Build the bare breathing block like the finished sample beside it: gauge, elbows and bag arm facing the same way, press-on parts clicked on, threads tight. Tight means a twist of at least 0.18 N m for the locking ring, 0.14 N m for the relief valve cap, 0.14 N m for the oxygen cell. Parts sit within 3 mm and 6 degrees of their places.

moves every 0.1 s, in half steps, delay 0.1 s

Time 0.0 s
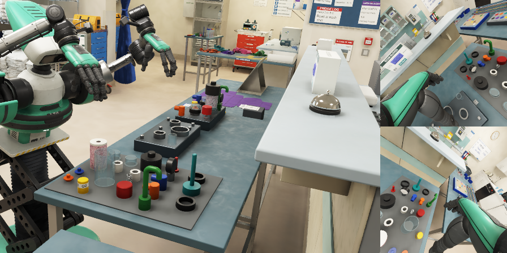C519 R433563500500600501585500447096t515488623i521606624m504606625r487607622l472604602e344558483 L474558579501600500415501552096t515512623i521394624m504394625r487393622l472396602e449554666

hold
R499494501 L499492501e504502496
R496480502e506494500 L496480502e511504488
R494462503499500499500e509484502 L494464503499500499500e515496484
R494448503e507472504 L494450503e512484481
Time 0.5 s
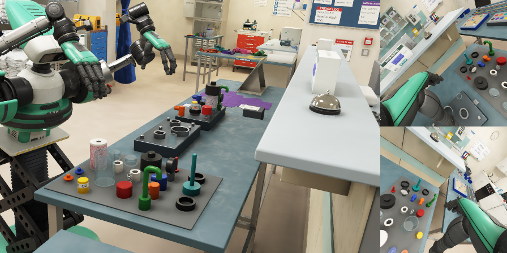C519 R433559500500600500585500447096t515488623i521606624m504606625r487607622l472604602e345556484 L473554580501600499415501552096t515512623i521394624m504394625r487393622l472396602e451554664

R497440503e506458508 L497440503e506474479
R499442501e505456510 L499444501501500499500e503470479
R500450500500500500500e500456508 L500452500e499468483
R503454500e498458509 L501456499e498468487
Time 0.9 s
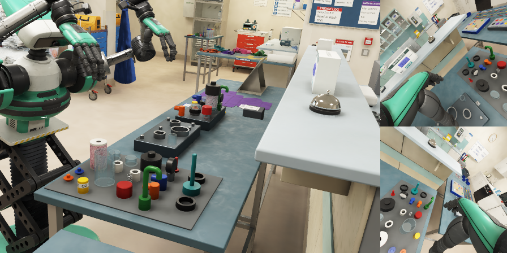C519 R432547500501600500585499447096t515488623i521606624m504606625r487607622l472604602e346547486 L472542580502600499415502552096t515512623i521394624m504394625r487393622l472396602e452548660

R503458500e496458507 L501458499e497468489
R501458499e498458509 L501458499e498470487
R501458499e498460509 L501458499e499472486
R501460499e500462508 L501460499e499474483
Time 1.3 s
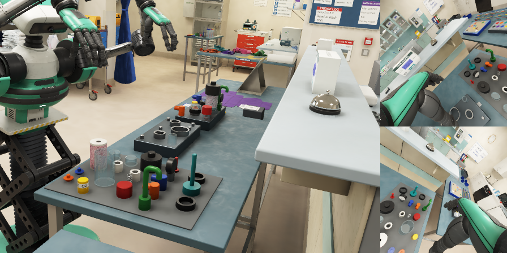C519 R432538500501600500585499447096t515488623i521606624m504606625r487607622l472604602e346538488 L473533580502600499415502552096t515512623i521394624m504394625r487393622l472396602e451541658

R503466500e500466506 L501466499501500501500e499480483
R504478498501500501500e497470503 L504478498e501486487
Re499484501 Le505502486
L501502499
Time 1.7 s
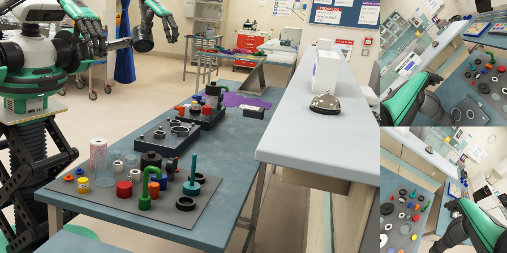C519 R433533500500600501585500447096t515488623i521606624m504606625r487607622l472604602e345532489 L473528580501600499415501552096t515512623i521394624m504394625r487393622l472396602e451539655

R501504499
L501494499
hold
hold
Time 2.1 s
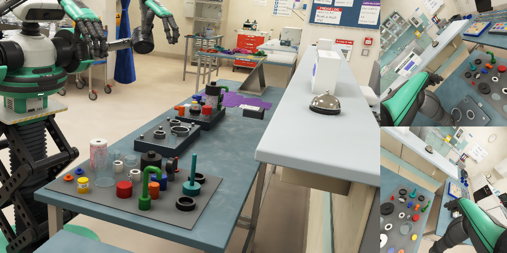C519 R433533500500600501585500447096t515488623i521606624m504606625r487607622l472604602e346532489 L474529579501600500415501552096t515512623i521394624m504394625r487393622l472396602e452540654

Rr500499500
Ri501500500m501500500r500482501l500495503
Ri502500500r501452490l503467506
Rm502500500r502437461l507440489
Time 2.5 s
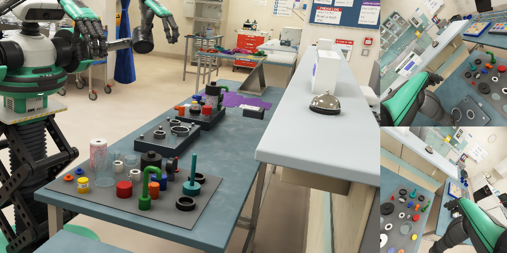C519 R433533500500600501585500447096t515488623i522605624m505606625r488586622l472595607e346532489 L474528579501600500415501552096t515512623i521394624m504394625r487393622l472396602e451540654

Ri502500500r502454449l507441460
Rr502480458l502468454
Rr501497482l501494468
Rl501501491
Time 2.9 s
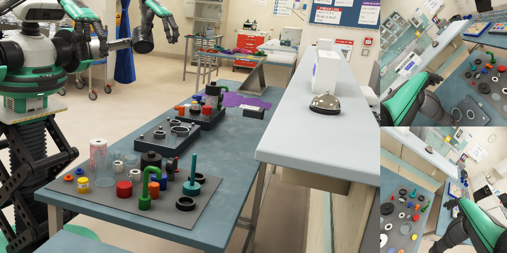C519 R433533500500600501585500447096t515488623i524605624m506606625r490540571l478538564e346532489 L474528579501600500415501552096t515512623i521394624m504394625r487393622l472396602e451540654

Rr500501495l501501496
R499500501r500501496
R500504506503498500500r500500498l500500498
R502508513507496501500r500500499l500500499
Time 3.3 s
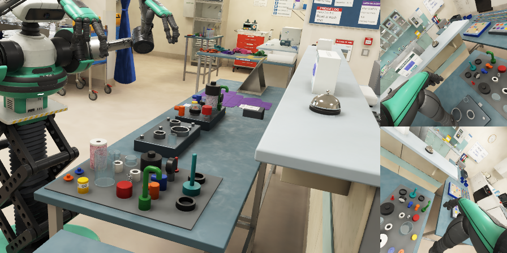C519 R433534501500600502585501448096t515488623i524605624m506606625r490540567l479539560e346533488 L474528579501600500415501552096t515512623i521394624m504394625r487393622l472396602e451540654

R505514521513494501500e499502499
R507518528516492501500e496498499
R506522535520490502500e496498499
R505524545527490503500e491500498
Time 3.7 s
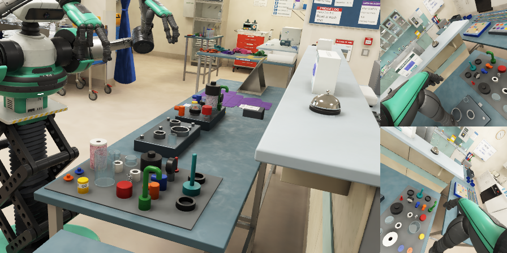C519 R434537506499599512588507453096t515488623i524605624m506606625r490540566l479539560e345533488 L474528579501600500415501552096t515512623i521394624m504394625r487393622l472396602e451539654

R505526551533490503500e491500498
R504526558537490504500e494502497
R501528564543490504500e491508495
R500524568548492507500e491508495
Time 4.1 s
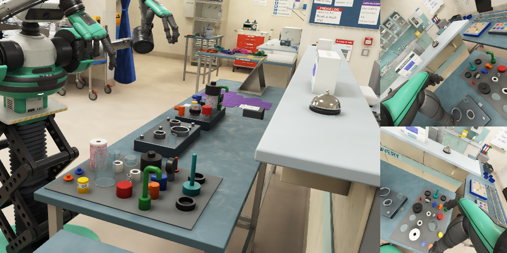C519 R435543519495593537591520463096t515488623i524605624m506606625r490540566l479539560e344533487 L474528579501600500415501552096t515512623i521394624m504394625r487393622l472396602e451540654

R497518571555494508500e488504495
R497510574560498509500e488506495
R496500572566502512500e486504495
R498492567570508516500e486504495
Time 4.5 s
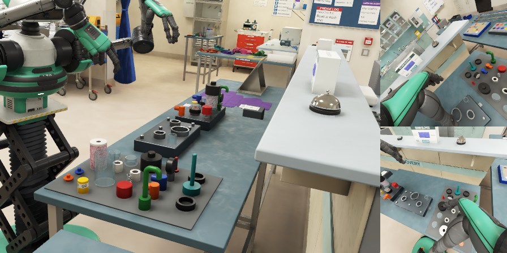C519 R435545536488569571590538477096t515488623i524605624m506606625r490540566l479539560e342534486 L474528579501600500415501552096t515512623i521394624m504394625r487393622l472396602e451540654

R501478558574512517500e486504495
R508470548577516520500e484508494
R517462535582524524500e487510493
R532456521589532531500e486506495
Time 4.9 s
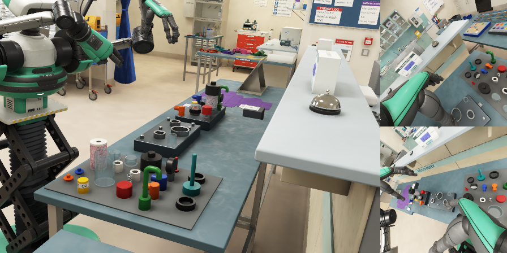C519 R438536547495513599580561496096t515488623i524605624m506606625r490540566l479539560e339535485 L474528579501600500415501552096t515512623i521394624m504394625r487393622l472396602e451539654

R550456505595542539500e490506496
R570464489601554550500e493508496
R585480470601560561500e499504499
R589506454603564568500e499504499
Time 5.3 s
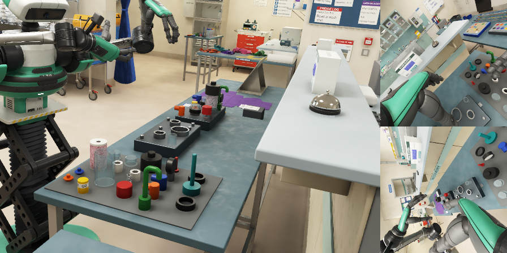C519 R452527545531457585560578518096t515488623i524605624m506606625r490540566l479539560e338536485 L474528579501600500415501552096t515512623i521394624m504394625r487393622l472396602e451539654

R584530442603564574500e504500501
R574546435602564575500
R558554437602562575500
R542558446600562571500
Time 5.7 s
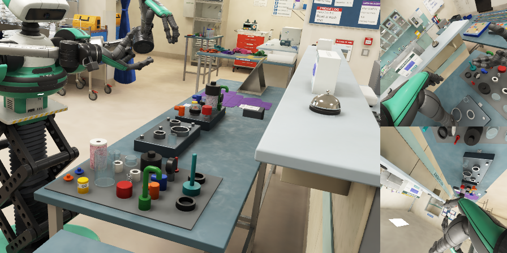C519 R469535529584448518535575556096t515488623i524605624m506606625r490540566l479539560e339536485 L474528579501600500415501552096t515512623i521394624m504394625r487393622l472396602e451540654

R522562458600560568500
R504570469597560566500
R485578478592562563500e515480511
R465582482587564559500e509482508
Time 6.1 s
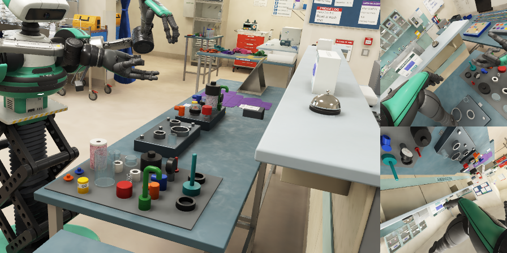C519 R471552519591501458538540583096t515488623i524605624m506606625r490540566l479539560e342533487 L474528579501600500415501552096t515512623i521394624m504394625r487393622l472396602e451540654

R449578475584568556500e503486506
R438570464584570551500e492492500
R430558455582570544500e480500495
R429544448581570536500e470504491
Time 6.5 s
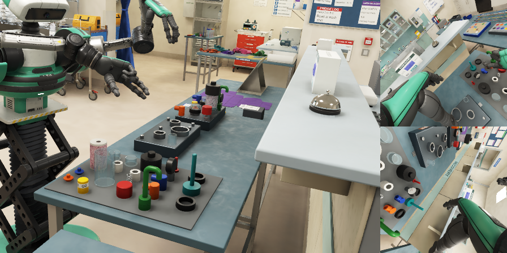C519 R458569512553561441569510572096t515488623i524605624m506606625r490540566l479539560e340532487 L474528580501600499415501552096t515512623i521394624m504394625r487393622l472396602e451540654

R431530447578568531500
R437520453572564526500
R443514461565558522500
R451508471556550519500e470506494
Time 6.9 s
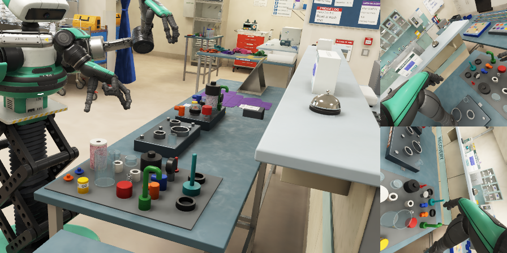C519 R443576503516593467594496535096t515488623i524605624m506606625r490540566l479539560e333535484 L473528579501600500415501552096t515512623i521394624m504394625r487393622l472396602e451540654

R458502478549542515500
R467498483539536511500
R473500488530528509500
R481500494520518508500
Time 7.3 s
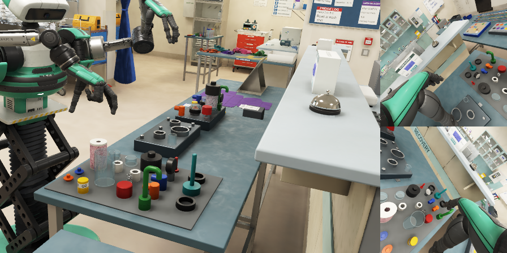C519 R435576500503600494600498508096t515488623i524605624m506606625r490540566l479539560e327536483 L474528579501600500415501552096t515512623i521394624m504394625r487393622l472396602e451540654

R489500498513510507500
R496498499506504503500
hold
hold
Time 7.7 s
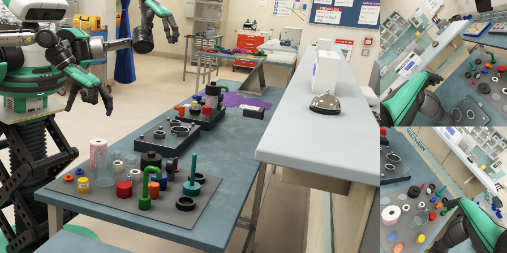C519 R433577500500600500600500503096t515488623i524605624m506606625r490540566l479539560e326537483 L474528579501600500415501552096t515512623i521394624m504394625r487393622l472396602e451540654

hold
B502505505
B505516514
B508530526
B511542536
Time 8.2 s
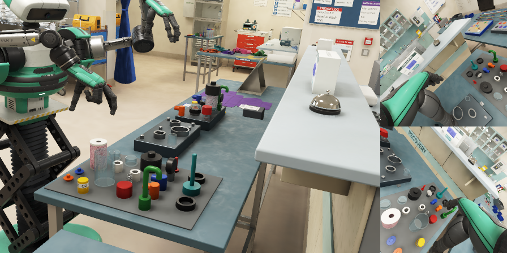C519 R440577506501600501600499507096t515488623i524605624m506606625r490540566l479539560e335537487 L477528586502600500413501549096t515512623i521394624m504394625r487393622l472396602e454539662

B514552545
B516559551
B516563554
B515562553
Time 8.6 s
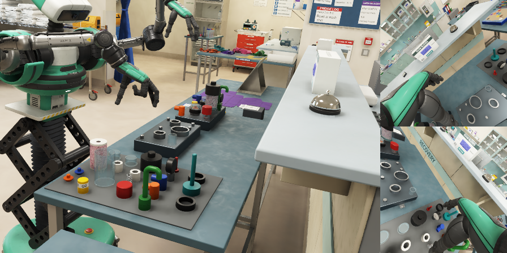C519 R472577540500600500598500521096t515488623i524605624m506606625r490540566l479539560e369537504 L498528625501600500407501536096t515512623i521394624m504394625r487393622l472396602e462540694

B514558550
L494498500500500500500 B513550544
B511541536
B508529525
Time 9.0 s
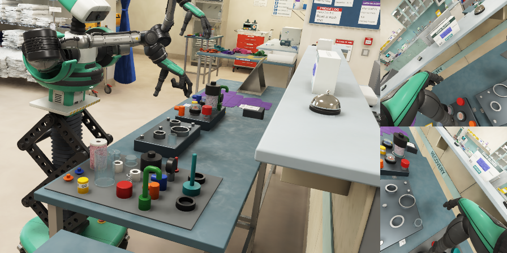C519 R495576574500600499594501533096t515488623i524605624m506606625r490540566l479539560e398537524 L510529662501600499403501524096t515512623i521394624m504394625r487393622l472396602e465540725

B505515514
hold
hold
hold
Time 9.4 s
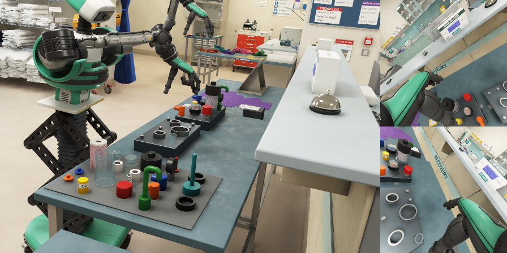C519 R498576579500600500593500536096t515488623i524605624m506606625r490540566l479539560e403537528 L511528667501600500402501521096t515512623i521394624m504394625r487393622l472396602e465540731

hold
hold
hold
hold
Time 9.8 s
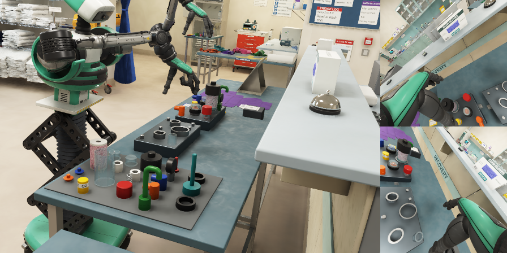C519 R499576579500600500593500536096t515488623i524605624m506606625r490540566l479539560e403537528 L511529668501600500402501521096t515512623i521394624m504394625r487393622l472396602e465540730

hold
hold
hold
R485498486500498500500t500503501i500494501m500497500 L488500519e489496520
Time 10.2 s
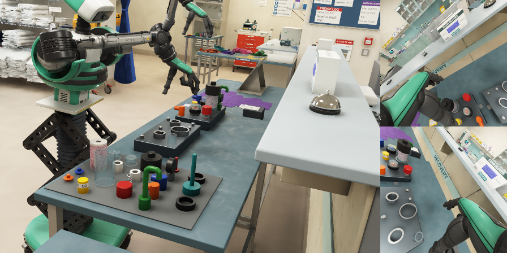C519 R498577579500600500593500536096t515488623i524605624m506606625r490540566l479539560e403537528 L511528667501600500402501521096t515512623i521394624m504394625r487393622l472396602e465540730

R468496470500496500500t500509501i500488501m500491500 L475500539e474494549
R446494450500494500500t500512501i500486501m500488500 L457498561e457486570
R430494438500490500500t500511500i500488500m500488500 L448496571e444486581
R422496428500490500500t500511500i500489500m500488500 L450496568e441488576
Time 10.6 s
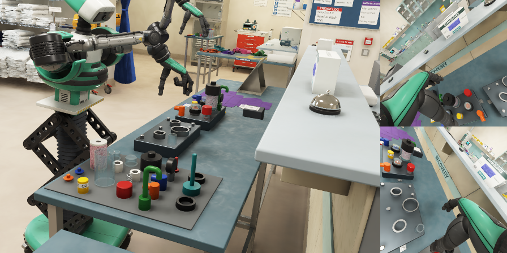C519 R486576568500600500591500541075t515501624i524589626m506593625r490540566l479539560e391541524 L502528680502600500402501521096t515512623i521394624m504394625r487393622l472396602e457538743

R421498427500490500500t500513500i500489500m500488500 L458498557e450492557
R423502424500490500500t500514500i500490500m500488500 L472502542
R425504422500490503500i500495500m500494500 L483500528
R425512425500488503500t500504500i500497500m500495500
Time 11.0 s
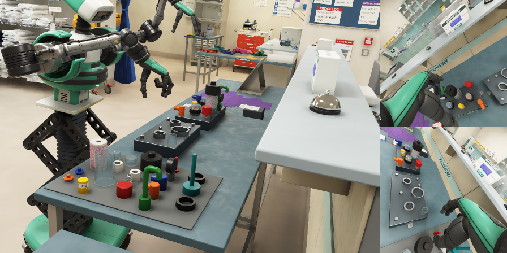C519 R472576554501600500589499546051t515514624i524579626m506581625r490540566l479539560e373550521 L497528688501600500402501521096t515512623i521394624m504394625r487393622l472396602e450537753

R425526428499488501500t500498500m500499500 L497500503
R429544432500490500500t500510499i499493499m500493499r500500499l500500499
R437560439501490501500t500501500i500499500m500498500r499500500l501500500
R450576448500490503500t500511499i500495499m500494499r500500499l500500499 L500498500
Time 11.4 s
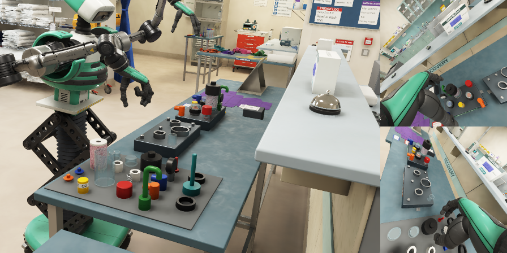C519 R457584540501600500585499553041t515519624i523574625m506576625r490540566l479539559e358560523 L496528688501600500402501521096t515512623i521394624m504394625r487393622l472396602e449538753

R460588458499490501500t500497500i500503500m500501500r500500501l500500501e458532516
R471598470500490500500e468528514
R477600478500490500500e472522512
R484600485500490500500
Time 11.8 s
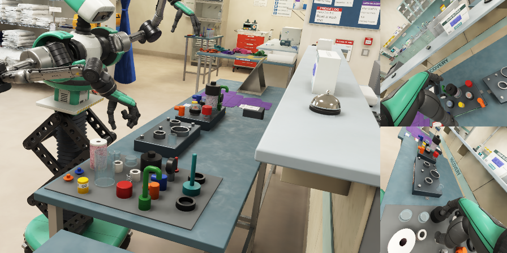C519 R450604533500600500581500559044t515517624i523577625m506577625r490540567l478539560e350565526 L497528688501600500402501521096t515512623i521394624m504394625r487393622l472396602e449537753

R488598489500490500500
R494586495500492500500
R497568497500494500500
R500548497
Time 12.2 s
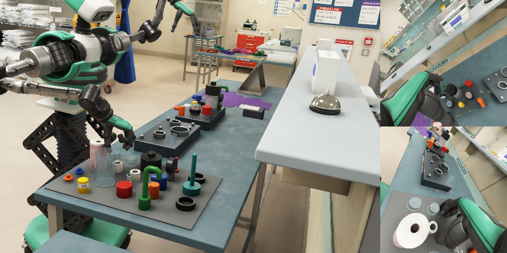C519 R448624531500600501577500564045t515517624i523577625m506577625r490540567l478539560e350565526 L497528688501600500402501521096t515512623i521394624m504394625r487393622l472396602e449537753

R500532500499498499500
R499516501
hold
hold
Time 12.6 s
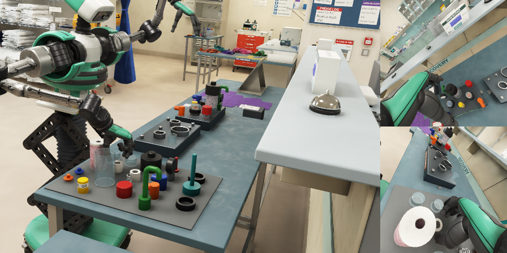C519 R448627531500600500577500564045t515517624i523577625m506577625r490540567l478539560e351565526 L497528688501600500402501521096t515512623i521394624m504394625r487393622l472396602e449537753

hold
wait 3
R500512500
R499526501500500503500t500503500i500498500m500498500
R499530501t500505500i500496500m500496500
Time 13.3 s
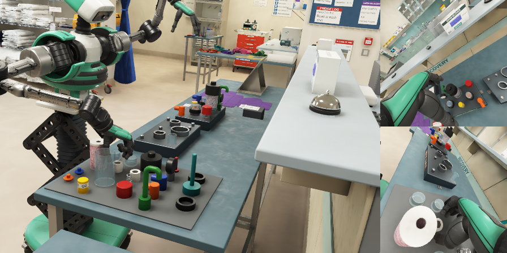C519 R448629531500600500577500564045t515517624i523577625m506577625r490540567l478539560e351564525 L496528688501600500402501521096t515512623i521394624m504394625r487393622l472396602e449537753

R499524501
R500512500t500504500i500496500m500496500
Rt500503500i500496500m500496500
Rt500503500i500496500m500496500
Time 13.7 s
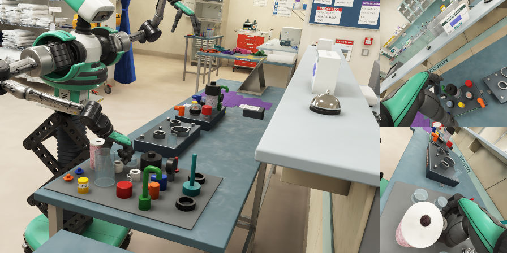C519 R448633531499600500577501564034t515522624i523572625m506572625r490540567l478539560e352564525 L497528688501600500402501521096t515512623i521394624m504394625r487393622l472396602e449537753

Rt500503500i500496500m500496500
Rt500503500i500496500m500496500
Rt500498500i500496500m500496500
Rt500501500i500501500m501500500r500500499
Rt500506499i500499500m500499500r500500498l501500499
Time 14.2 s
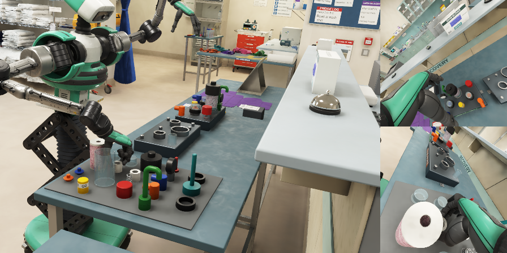C519 R448632531499600500577501564030t515522624i523567625m506567625r490540567l478539560e352564525 L497528688501600500402501521096t515512623i521394624m504394625r487393622l472396602e449537753

Rt501512498i500498499m500498499r500500497l501500497
Rt501512498i500495499m500496499r500500497
Ri499494499m500494498r500500497l501500497
Ri499493499r500500497l501500497
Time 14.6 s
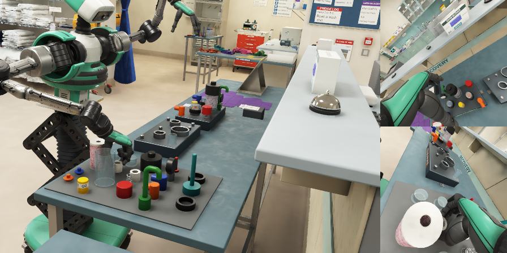C519 R448632531499600500577501564028t516526624i524568625m506568625r490540563l479539557e352564525 L497528688501600500402501521096t515512623i521394624m504394625r487393622l472396602e449537753

Rr500500497
R500498500r500500497l500500498
R500482503t501511497r500500497l500500498
R502462507
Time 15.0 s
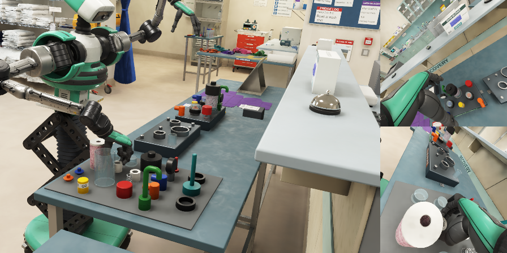C519 R448632531499600500577501564027t516525624i524567626m506568625r490540560l479540555e352564525 L497528688501600500402501521096t515512623i521394624m504394625r487393622l472396602e449537753

R509440522r500501498l500501498
R519430542
R531434567
R540446586r500501499l500501499
